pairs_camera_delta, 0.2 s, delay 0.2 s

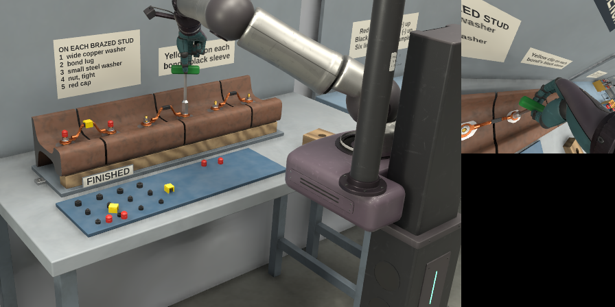R -127 -243 1737, -4 91 42, 3 -42 91, 14, tips 14 33 124, 23 61 125, 8 63 125, -10 43 56, -22 42 51. Base. Camera 1539, 4 -91 -41

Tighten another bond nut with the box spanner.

position x=-1 y=-6 z=-4 rotation rx=+0.3 ry=-13.0 rz=-6.2 grip=-14 thumb thumb_x=+5 thumb_y=+30 thumb_z=-13 index index_x=-2 index_y=-16 index_z=-6 middle middle_x=-2 middle_y=-15 middle_z=-6 ring ring_x=+0 ring_y=+0 ring_z=+0 little little_x=+0 little_y=+0 little_z=+0 | base forward=+0 left=+0 turn_left=+0.0
